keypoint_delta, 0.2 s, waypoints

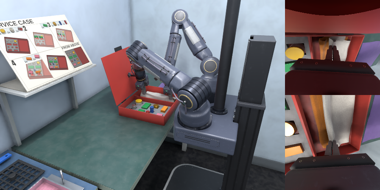R 172 605 1257, 14 95 29, 41 -33 85, 3. L -3 603 1342, 14 94 30, 41 -33 85, 2. Base. Camera 657, -1 42 91, 100 3 0

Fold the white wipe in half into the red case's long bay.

R495511487497501499501498507 L493512488499501498503498506 B500500500
